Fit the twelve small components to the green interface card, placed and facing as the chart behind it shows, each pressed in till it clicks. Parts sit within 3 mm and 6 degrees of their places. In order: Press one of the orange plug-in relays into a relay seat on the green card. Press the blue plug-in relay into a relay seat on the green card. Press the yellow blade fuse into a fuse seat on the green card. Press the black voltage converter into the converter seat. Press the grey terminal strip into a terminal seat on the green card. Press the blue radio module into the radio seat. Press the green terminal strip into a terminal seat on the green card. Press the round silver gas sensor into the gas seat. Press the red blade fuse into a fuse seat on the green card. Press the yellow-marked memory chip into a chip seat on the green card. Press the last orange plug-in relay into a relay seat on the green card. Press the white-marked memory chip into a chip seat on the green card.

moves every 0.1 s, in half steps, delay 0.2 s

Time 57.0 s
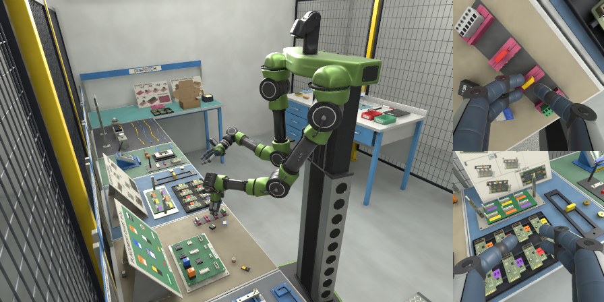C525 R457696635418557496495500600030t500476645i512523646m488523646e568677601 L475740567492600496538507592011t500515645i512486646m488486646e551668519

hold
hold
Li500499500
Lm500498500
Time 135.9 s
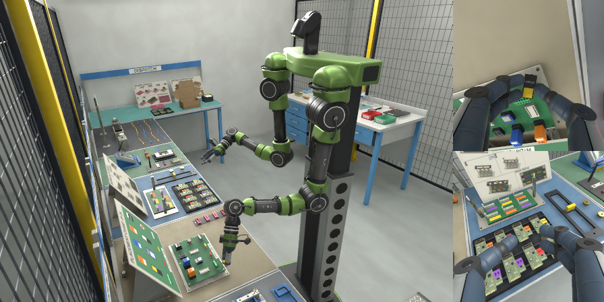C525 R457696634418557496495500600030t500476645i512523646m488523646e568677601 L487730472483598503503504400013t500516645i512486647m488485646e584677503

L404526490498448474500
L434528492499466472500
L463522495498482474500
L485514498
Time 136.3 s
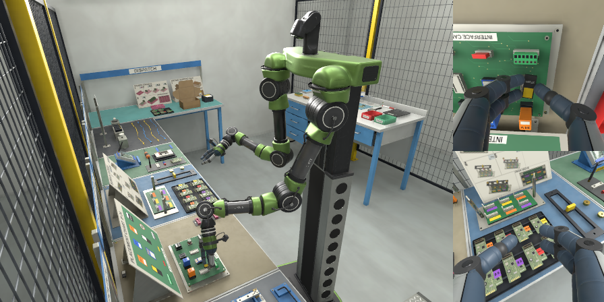C525 R457696634418557496495500600030t500476645i512523646m488523646e568677601 L469733470491600499538502408013t500516645i512486647m488485646e556671499

L496506498500496492500
L500502500
hold
hold
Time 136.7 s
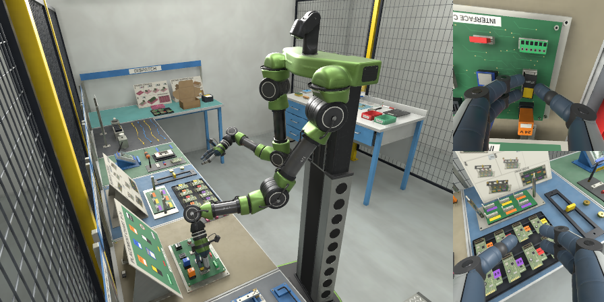C525 R457696635418557496495500600030t500476645i512523646m488523646e568677601 L465735470500600498544498410013t500516645i512486647m488485646e542665497

hold
hold
hold
hold
L503496500
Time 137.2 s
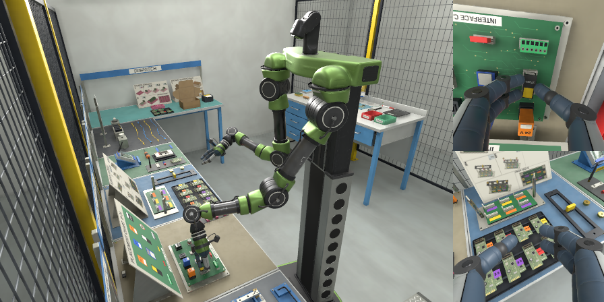C525 R457696634418557496495500600030t500476645i512523646m488523646e568677601 L465736470501600499544498410013t500516645i512486647m488485646e541665497

hold
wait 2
L503502497503494503500
L503504497503490506500
L503506497503490506500
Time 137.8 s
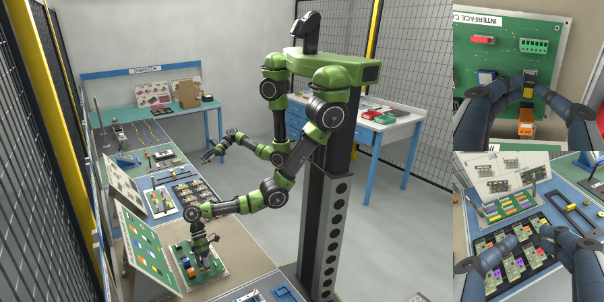C525 R457696634418557496495500600030t500476645i512523646m488523646e568677601 L465735470501600499544499410013t500516645i512486647m488485646e542665497

L504506499
L503508500
L503508500
hold
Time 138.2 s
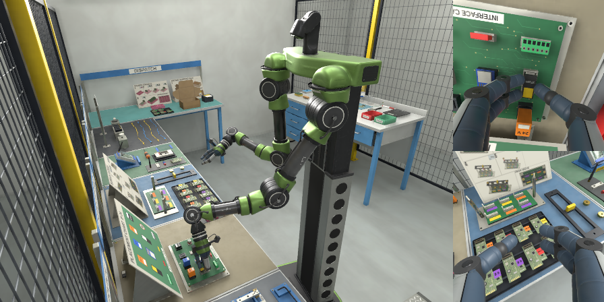C525 R457696634418557496495500600030t500476645i512523646m488523646e568677601 L465736469498600500548501412013t500516645i512486647m488485646e542665497

hold
hold
L503500500
hold
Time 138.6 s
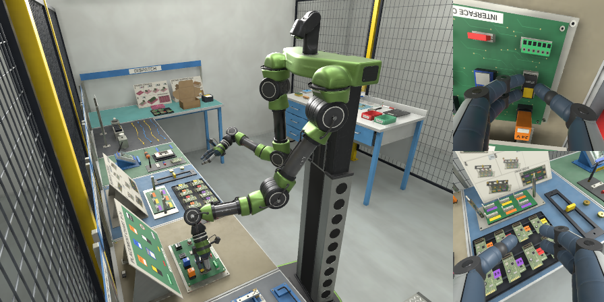C525 R457696634418557496495500600030t500476645i512523646m488523646e568677601 L465737469498600500548501412013t500516645i512486647m488485646e542665497

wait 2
Lt500499500
Li500501500m500501500
Lt500501500i500499500m500499500
Lt500502500i500497500m500497500
hold
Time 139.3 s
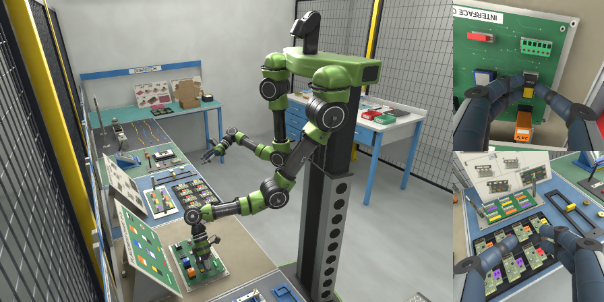C525 R457696634418557496495500600030t500476645i512523646m488523646e568677601 L465738470498600500548501412014t500517645i512486647m488485646e542665497

Li500498500m500499500
Li500498500
hold
L501496499m500499500
L501490499
L501482499
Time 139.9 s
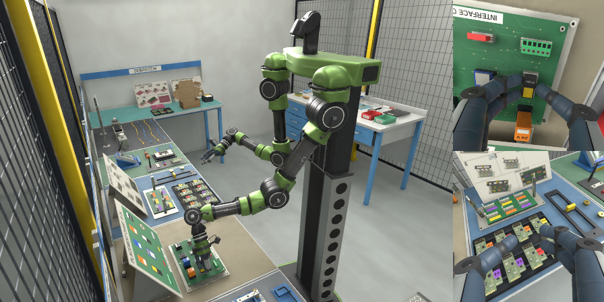C525 R457696634418557496495500600030t500476645i512523646m488523646e568677601 L465738470498600500548501412019t500519646i512483647m488483646e542665497

L505480493501502499500
L509484486501506499500
L512492481501508499500t500501500
L512498481501510499500
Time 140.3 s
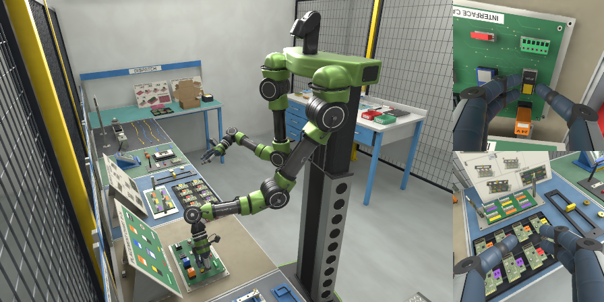C525 R457696635418557496495500600030t500476645i512523646m488523646e568677601 L465735469498600500548501412019t500519646i512482647m488482646e542665497

L509504486
L506510492
L503514497
L504518499
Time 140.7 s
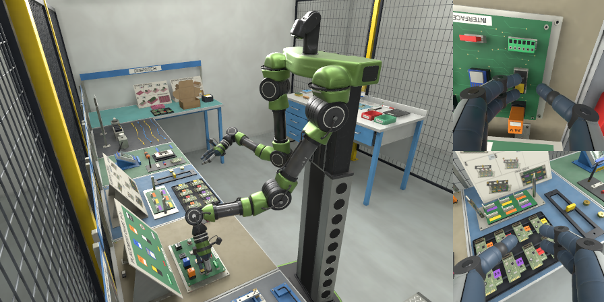C525 R457696634418557496495500600030t500476645i512523646m488523646e568677601 L467735466499600501544501410020t500519646i512482647m488482646e544666496

L506520500
L507524499
L507524499i500498501m500499501
L507518499
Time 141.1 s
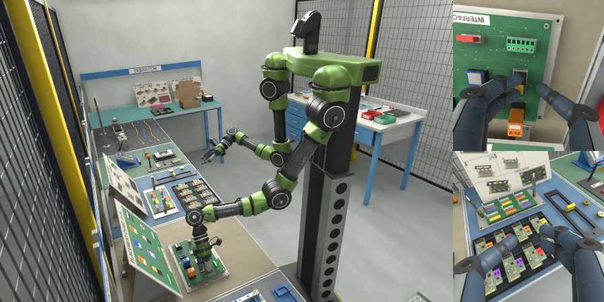C525 R458696635418557496495500600030t500476645i512523646m488523646e568676601 L467736466499600501543502410019t500519646i512483646m488483645e544666496

L506506497i500497502m500498502
L504492496i500496503m500497503
L504490496
hold
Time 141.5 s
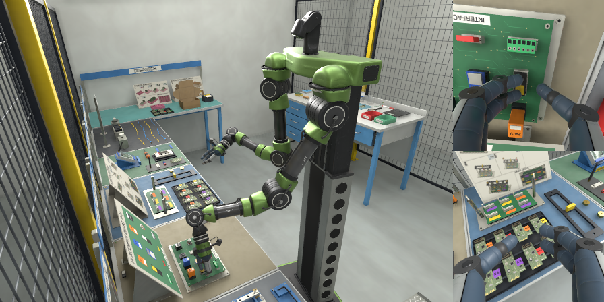C525 R457696635418557496495500600030t500476645i512523646m488523646e568677601 L467736466498600502543502410019t500519646i512484645m488483645e544666496

L503494500i500498501
Li500501500
Li500501499m500501499
hold
